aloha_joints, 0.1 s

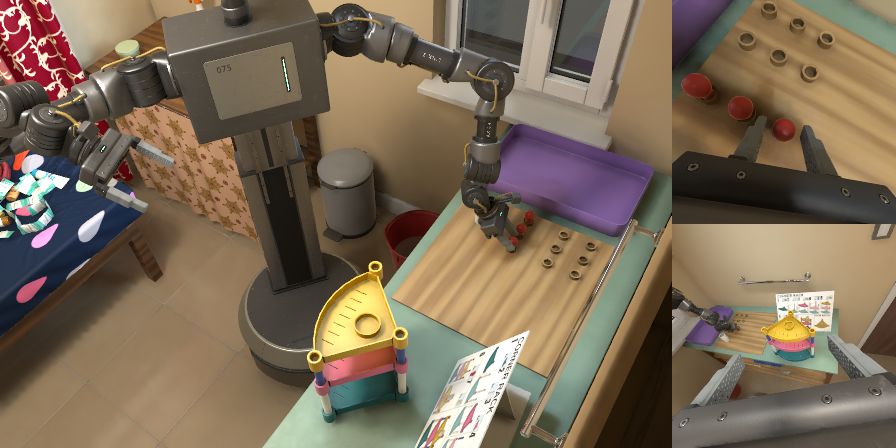R joints 100 67 -58 121 -62 23 -75, 488 -247 671, 42 74 -53, 87 -49 0, 110. L joints 56 61 -122 85 -17 -45 -19, 408 603 49, 34 47 -82, 81 -59 0, 46. Torso joints 906. Base. Camera 1391 -64 1444, -66 11 -75, 27 96 -10
[0.983, 1.061, -2.123, 1.489, -0.293, -0.794, -0.328, 0.41, 1.751, 1.172, -1.007, 2.113, -1.084, 0.401, -1.317, 1.00, 0.906, 0.000, 0.000, 0.000]

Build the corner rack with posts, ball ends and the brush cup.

[0.970, 1.048, -2.124, 1.460, -0.277, -0.779, -0.331, 0.41, 1.751, 1.173, -1.007, 2.114, -1.084, 0.401, -1.317, 1.00, 0.906, 0.000, 0.000, 0.000]
